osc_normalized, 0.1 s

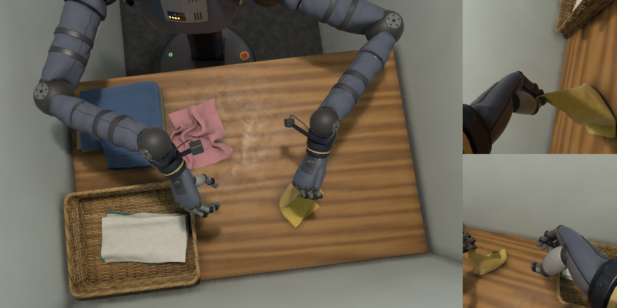R 628 91 292, 7 57 -82, 99 3 11, 36, tips 15 21 125, 21 72 125, 4 73 126, -13 73 121, -28 74 109. L 614 357 202, 51 33 -79, -76 60 -24, 0, tips 18 -45 123, 22 -55 127, 5 -44 124, -13 -47 122, -28 -49 109. Base. Camera 604 134 1169, -10 0 -100, -2 100 0

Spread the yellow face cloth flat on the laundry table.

[0.000, 0.000, 0.000, 0.000, 0.000, 0.000, 0.25, 0.000, 0.000, 0.000, 0.000, 0.000, 0.000, 0.000, 0.000, 0.000, 0.000, 0.000, 0.000, 0.000, 0.000, 0.000, 0.000, 0.000, 0.000, 0.000, 0.000, 0.000, 1.00, 0.000, 0.000, 0.000, 0.000, 0.000, 0.000, 0.000, 0.000, 0.000, 0.000, 0.000, 0.000, 0.000, 0.000, 0.000, 0.000, 0.000, 0.000]
